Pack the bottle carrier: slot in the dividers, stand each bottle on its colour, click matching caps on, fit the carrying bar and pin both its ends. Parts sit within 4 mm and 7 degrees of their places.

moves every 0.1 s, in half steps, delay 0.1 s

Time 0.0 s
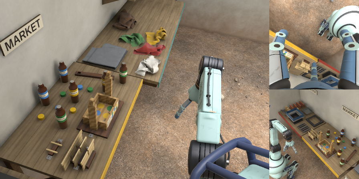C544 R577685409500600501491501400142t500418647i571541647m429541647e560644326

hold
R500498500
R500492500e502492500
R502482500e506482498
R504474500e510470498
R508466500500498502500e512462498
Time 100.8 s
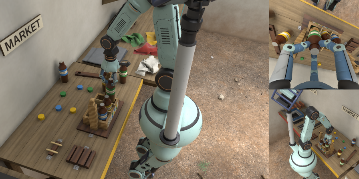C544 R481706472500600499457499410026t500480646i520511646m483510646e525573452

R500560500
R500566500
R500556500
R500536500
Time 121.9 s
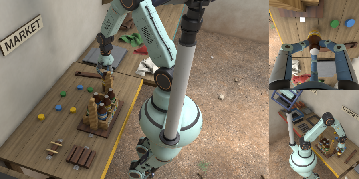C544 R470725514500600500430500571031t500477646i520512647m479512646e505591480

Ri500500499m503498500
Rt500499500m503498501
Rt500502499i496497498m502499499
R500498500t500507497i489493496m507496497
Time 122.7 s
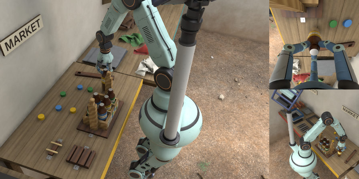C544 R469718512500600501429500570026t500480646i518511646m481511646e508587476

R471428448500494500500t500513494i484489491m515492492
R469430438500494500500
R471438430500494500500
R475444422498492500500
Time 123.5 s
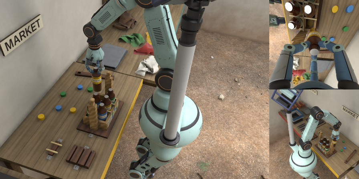C544 R461696481500600501421500562026t500480646i518511646m482511646e520575454

R532510466500492500500
R524520482500494500500
R512516492
hold
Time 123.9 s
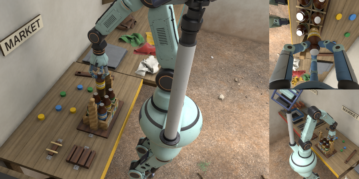C544 R466699476500600501419500558026t500480646i518511646m482511646e522574452

hold
hold
R502504500496500502500
R502510500494500504500
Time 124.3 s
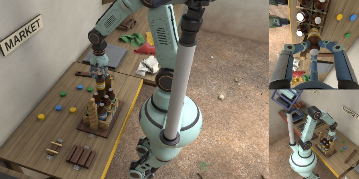C544 R466699476500600500419500558026t500480646i518511646m482511646e522574453

R502516500
R500520500
R500524500
R500530500
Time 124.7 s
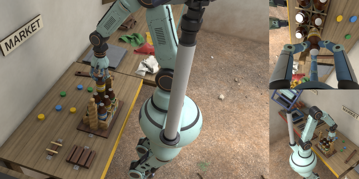C544 R466704476499600498419500558026t500480646i518511646m482511646e519576454

R502542500
R500552500
R500558500
R500558498
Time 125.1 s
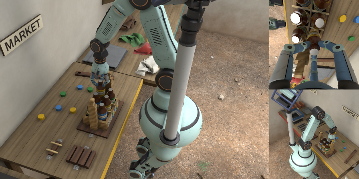C544 R466716476499600498419500558026t500480646i518511646m482511646e510580458

R502546498
R502530500
R502514500
hold
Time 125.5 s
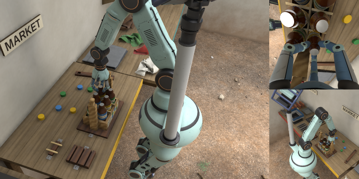C544 R467723476499600498419500558025t500480646i518511646m482511646e504584460

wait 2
Rt500506498i492495497m508496497
R500500500t500501500i499500500m501500500
Rt500498500i502501500m498501500
R500496500t500496500i503502500m496502500
R500478500t500491500i507503500m493504500
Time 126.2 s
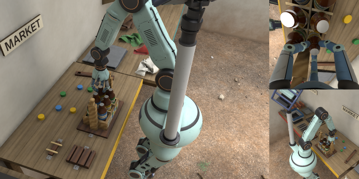C544 R467723476499600498419500558029t500479647i520512647m480512646e505584460

R498456500t500497500i501500500m498501500
R490446500500496500500t500490500i508504500m492504501
R476450500500492500500
R446472497500488500500
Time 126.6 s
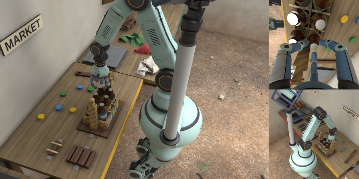C544 R465714476499600498418500557043t500470647i525514647m474515647e511579457

R418498493500484500500
R406528489500480500500
R408548487502480500500
R412560487502480500500
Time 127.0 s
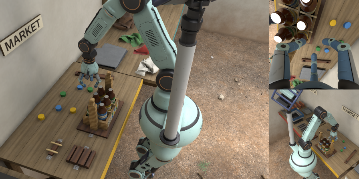C544 R450714475499600498412500547052t500466647i529517647m470517647e503584458

R412564485500478500500
R414566485500478502500
R414566485500480502500
R414568485500480502500
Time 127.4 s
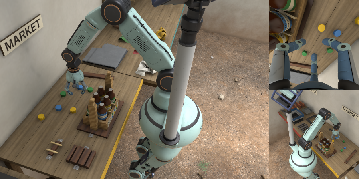C544 R429729471500600499405501531053t500466647i530517647m470517647e481603458

R416570485500478502500
R420570485502478502500
R426566487502482502500
R444558489500486502500
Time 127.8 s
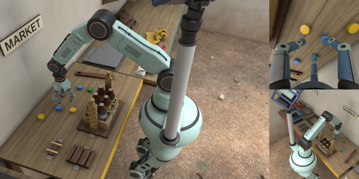C544 R410744468501600500401501516053t500466647i530517647m470517647e469622457

R466544494500490502500
R484522498500494502500
R496506500
hold
